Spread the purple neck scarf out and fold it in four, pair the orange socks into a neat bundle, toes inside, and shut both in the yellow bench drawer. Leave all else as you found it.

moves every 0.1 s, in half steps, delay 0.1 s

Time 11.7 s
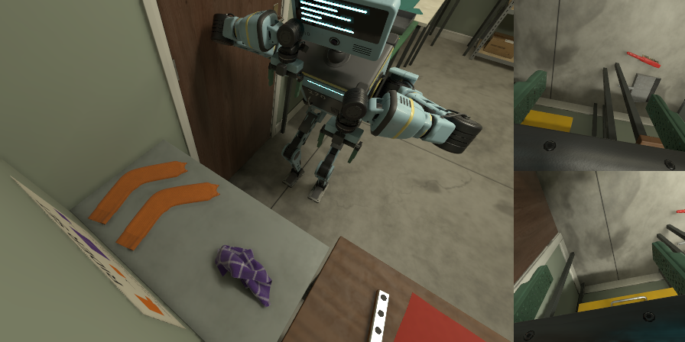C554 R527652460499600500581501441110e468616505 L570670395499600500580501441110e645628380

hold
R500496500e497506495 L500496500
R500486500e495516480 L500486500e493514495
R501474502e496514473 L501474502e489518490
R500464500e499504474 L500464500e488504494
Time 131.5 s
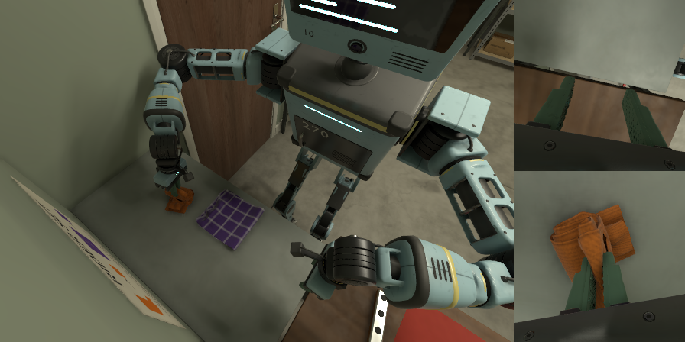C554 R431693363495599487464486408010e432617446 L533665289483598512558500581054e619618277

R496526487
R497510495500500500529
R498500496
R497500493496500502500
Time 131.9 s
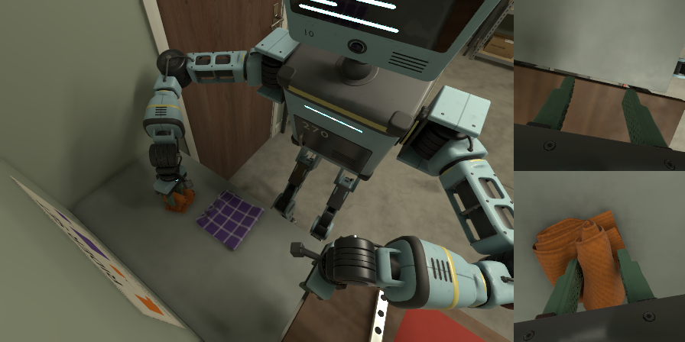C554 R430698361495599487464486408047e432619442 L533665289483598512558500581054e619618277

R490500474483500506500
R484496457472500511505
R485478460474500510500
R490458474481500507509
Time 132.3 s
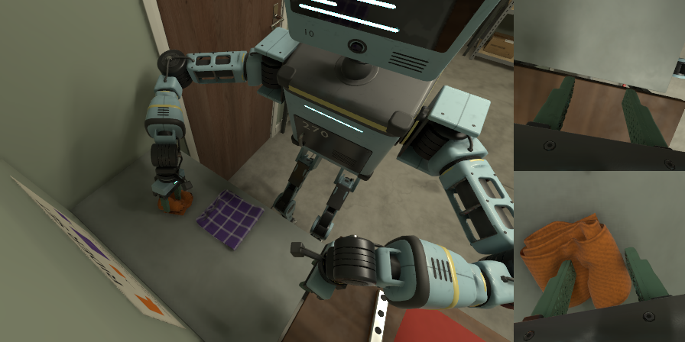C554 R427697354490596474465472410055e432620442 L534665289483598512558500581054e619618277

R493440486
R498436496
R500458500
hold
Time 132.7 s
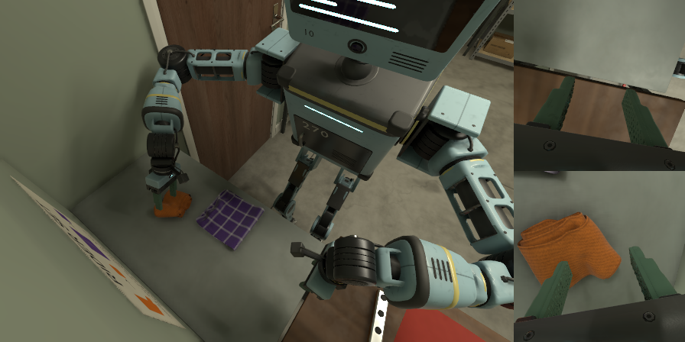C554 R426684352488594468466466412064e432617445 L534665289483598512558500581054e619618277

R500500500
hold
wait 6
B499501497
B495503485
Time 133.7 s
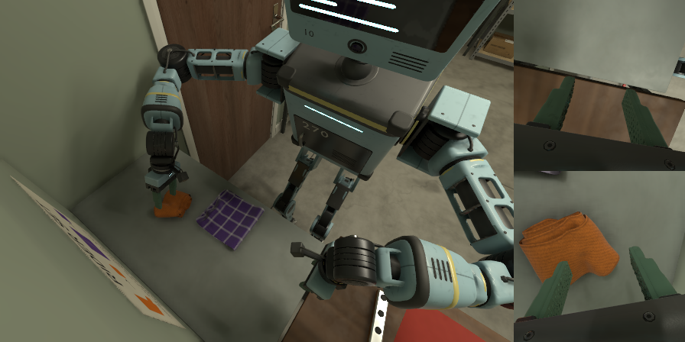C554 R426684352488594468466466412064e432617445 L534665289483598512558500581054e619618277

B490506468
B485509453
B482511442
B480512436
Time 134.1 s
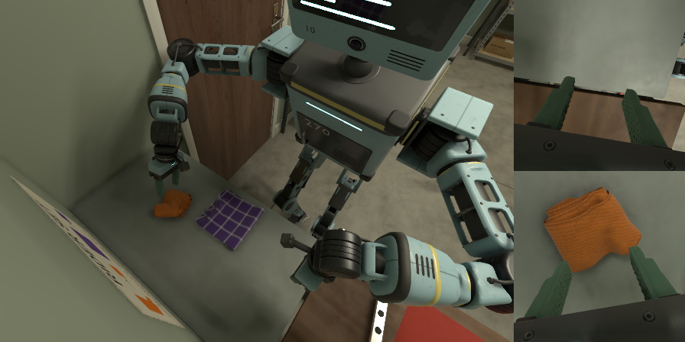C554 R426684366485594470458466416064e440617459 L527665295484598514565500576054e612618275

B480512435
B482512440
B485510451
B490507465
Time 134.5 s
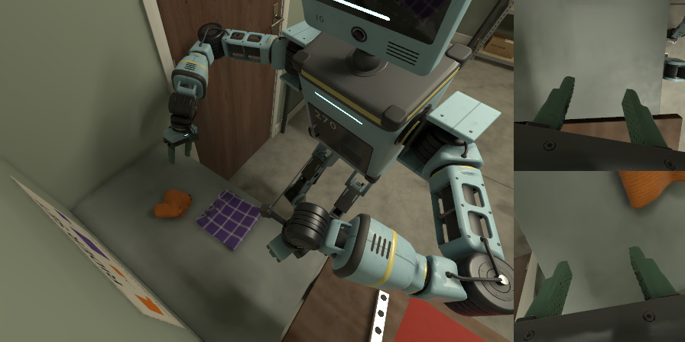C554 R430684400479594473443466425064e462617488 L516665310487598517579500562054e595618274

B495503482
R497502499500500500500
R497502499
hold
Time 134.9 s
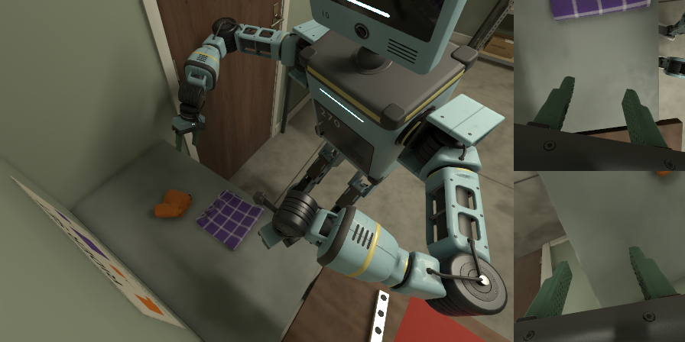C554 R433684410478594474438466429064e471617497 L512665315488598517583500556054e589618274

hold
hold
hold
hold
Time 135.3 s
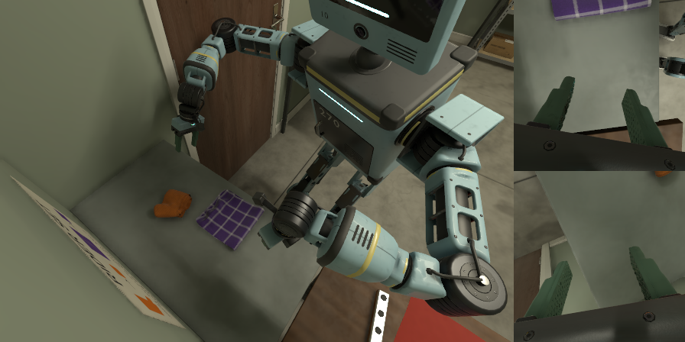C554 R433684410478594474438466429064e470617496 L512665315488598517583500556054e589618274

R543514506484492503493 L504506513500494500500
R586526512468484507486 L509512527500486500500
R603530517461482507500 L512514534500484500500
R601528511461482507495 L511514532500484500500
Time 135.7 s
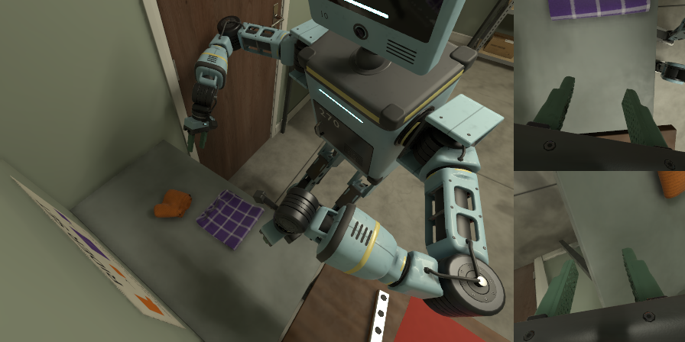C554 R445688412477588458445453431050e475619505 L513666318487598517579500562054e589618274

R592536502464482508500 L509516529500484500500
R581542494466482507500 L507514528500484500500
R564544485471484505500 L507512523500488500500
R548546479478488504500 L506510522500490500500
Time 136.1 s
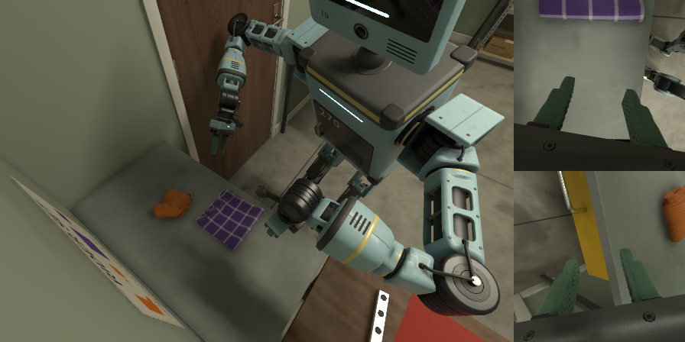C554 R464696412480572434457433440045e485621517 L516669325485598515571500571054e588620275

R535544476483490502500 L506508517500492500500
R526534481487492502500 L503506512500494500500
R514522489492496502500 L503504507500496500500
R512518492495498503500 L503502505
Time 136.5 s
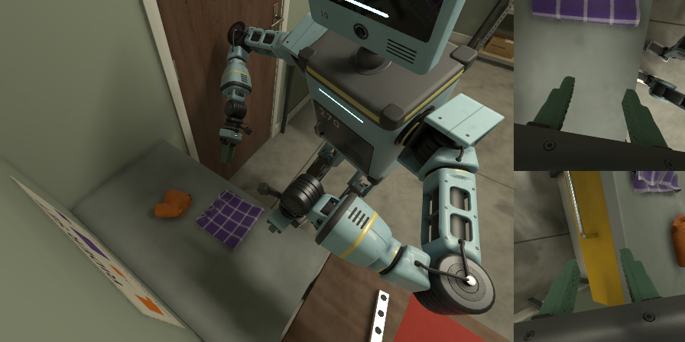C554 R471704407484564425461426446045e485628515 L516671328484598514567500574054e587621275

R509516491495498503500 L503502505500498500500
R509518491496498500500 L501504506500496500500
R509516491494496501500 L501504506
R509516491495496503500 L503502505500498500500
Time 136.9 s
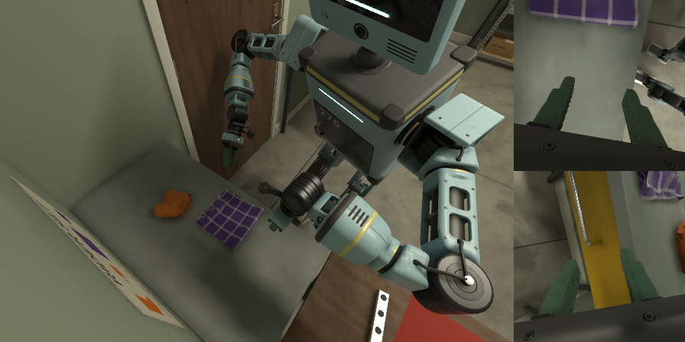C554 R473707405484560422463423448045e488636516 L517672329484598514565500576054e587621275

R511518490495498503500 L503502507500496500500
R515524486492496502500 L503504510500494500500
R528544475485492501500 L503508516499492498500
R534556468481490502500 L505510520499490498500
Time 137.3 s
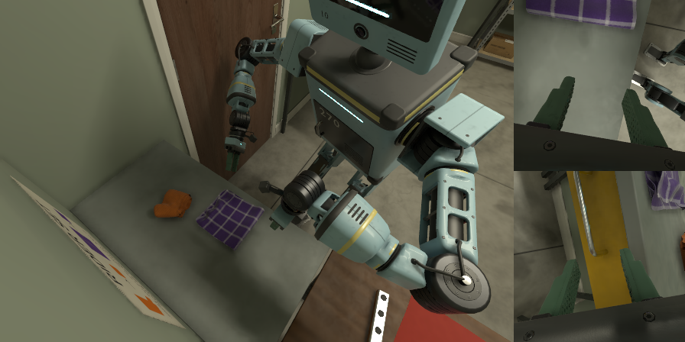C554 R476712402486555418466419452045e492644516 L518672331483598513562500578054e586622275

R524538482488494503500 L503506512500494500500
hold
R500500500
L500500500
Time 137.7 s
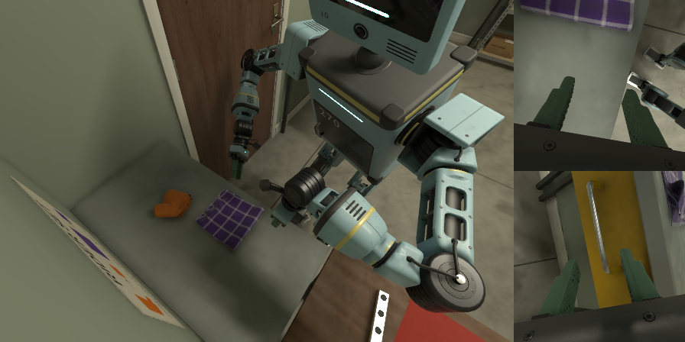C554 R481719399488548413469415457045e498655514 L518674333483598512560500580054e585623276

R499504494
R496518469
R493530444e498550454
R492536433
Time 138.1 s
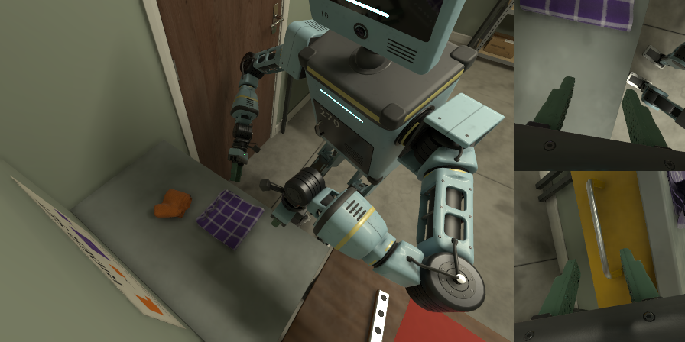C554 R480721394488548413469415457045e497657511 L518673334483598512560500580054e585623276

R492536437
R493530448e502542453
R496522460
R499512479
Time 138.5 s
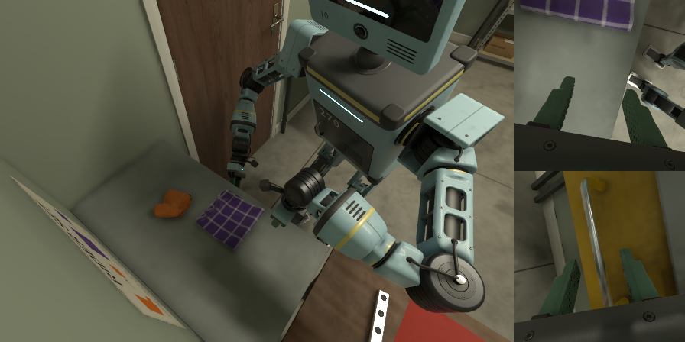C554 R478728381489548413469415457045e496668499 L518674333483598512560500580054e585623276

hold
R499502498499500498485
hold
hold
